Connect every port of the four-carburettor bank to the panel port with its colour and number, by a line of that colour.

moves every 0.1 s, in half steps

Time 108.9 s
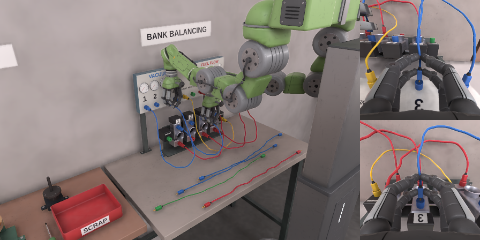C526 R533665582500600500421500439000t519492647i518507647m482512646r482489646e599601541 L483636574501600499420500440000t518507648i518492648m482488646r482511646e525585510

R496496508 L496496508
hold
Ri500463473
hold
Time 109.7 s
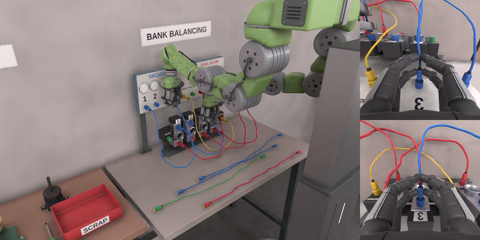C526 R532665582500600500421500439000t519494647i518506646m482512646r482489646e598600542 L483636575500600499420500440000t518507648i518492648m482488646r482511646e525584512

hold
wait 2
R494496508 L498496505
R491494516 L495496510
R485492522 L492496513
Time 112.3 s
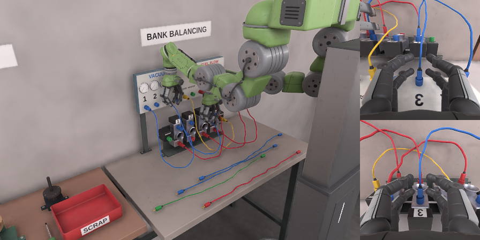C526 R533662582501600499421500438025t519480647i518520646m482520647r482480646e598599542 L484633574501600498420500440024t519520647i518480647m482480647r482520647e525583511

R512480485 L514480485
R506486494 L506486494
hold
hold
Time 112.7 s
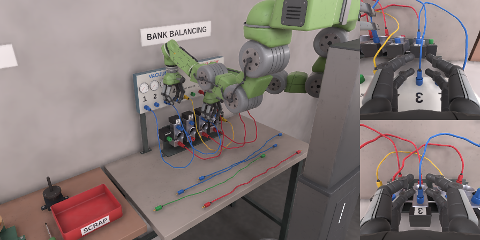C526 R534659580501600499421500438024t519480647i518520646m482520647r482480646e600598541 L485631573501600498420500440023t519520646i518481647m482480647r482520647e526582510

hold
hold
L503496497
hold
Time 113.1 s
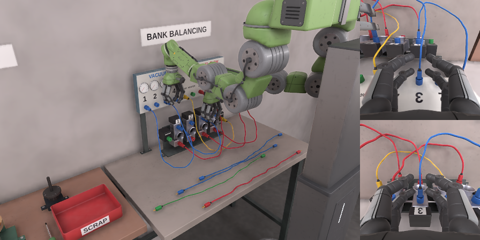C526 R534659580501600499421500438024t519480647i518520646m482520647r482480646e600598541 L484631573501600498420500440023t519520646i518481647m482480647r482520647e526582510

R501496497
hold
hold
hold
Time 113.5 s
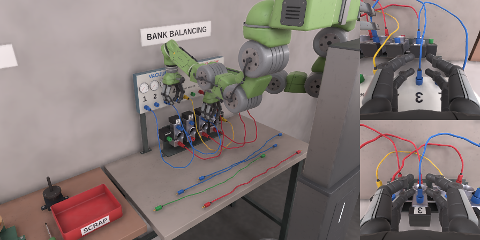C526 R533659580501600499421500438024t519480647i518520646m482520647r482480646e599598541 L484631573501600498420500440023t519520646i518481647m482480647r482520647e526581510

hold
hold
B497500500
B488500500
B474500500
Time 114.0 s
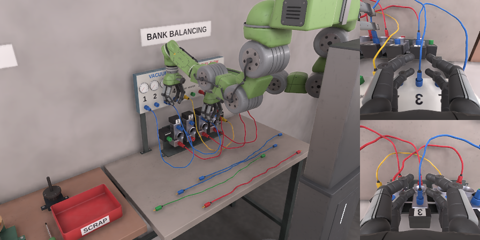C526 R535660579501600499421500438024t519480647i518520646m482520647r482480646e601598539 L485632572501600498420500440023t519520646i518481647m482480647r482520647e527581509

B460500500
B449500501
B441500501
B436500500
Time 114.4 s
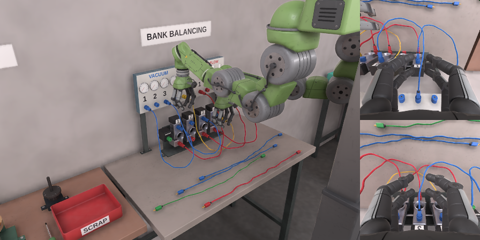C526 R549659559501600499421500438024t519480647i518520646m482520647r482480646e613598523 L500631552501600498420500440023t519520646i518481647m482480647r482520647e539582492

B436500500
B439500501
B446500501
B455500500
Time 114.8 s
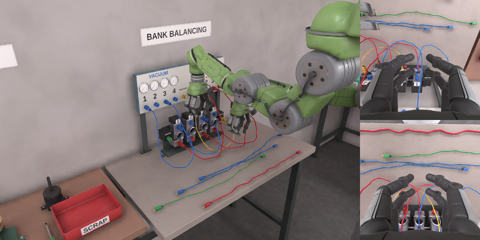C526 R563659539501600499421500438024t519480647i518520646m482520647r482480646e627598502 L514631532501600498420500440023t519520646i518481647m482480647r482520647e554581472

B466500500
B479500500
hold
hold
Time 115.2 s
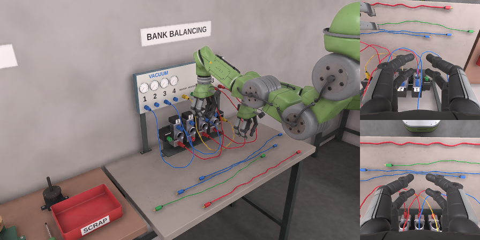C526 R568658533501600500421500438024t519480647i518520646m482520647r482480646e633598494 L519630525501600499420500440023t519520646i518481647m482480647r482520647e559581464

hold
hold
hold
hold
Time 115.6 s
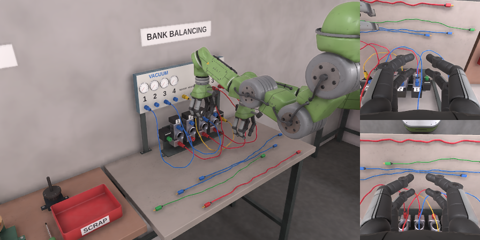C526 R567659534501600499421500438024t519480647i518520646m482520647r482480646e633598495 L518631527501600498420500440023t519520646i518481647m482480647r482520647e559581464

hold
hold
hold
hold
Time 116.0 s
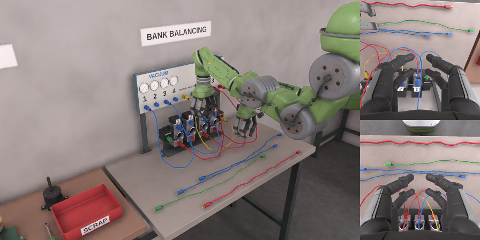C526 R567659534501600499421500438024t519480647i518520646m482520647r482480646e633598494 L518631526501600498420500440023t519520646i518481647m482480647r482520647e560581464

R510504505 L500506494
R525506504500502500500 L503514480500498500500
R543510508500510500500 L505524465500492500500
R555516512500518500500 L504532456501484502500
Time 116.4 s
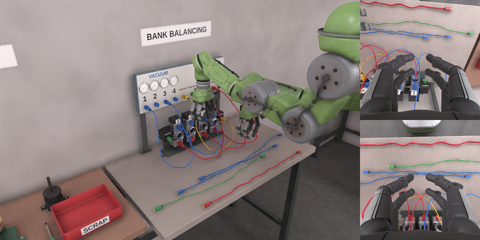C526 R573661536501600499419500442024t519480647i518520646m482520647r482480646e637600494 L518635522501600498422500437023t519520646i518481647m482480647r482520647e560584461

R561520517500526500500 L502540453501474502500
R562520519500534500500 L501542453500468500500
R560520521502536499500 L501542455500466500500
R560522519502536499500 L501542455500466500500
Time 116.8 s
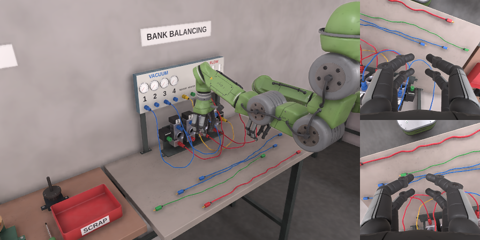C526 R584665539501600499408500460024t519480647i518520646m482520647r482480646e645603492 L518643513501600499436500423023t519520646i518481647m482480647r482520647e563591453

R560522519500536500500 L500544451500466500500
R562522519500538500500 L500542451500466500500
R559518517502538499500 L501540453500466500500
R561520517502536499500 L502542453500466500500
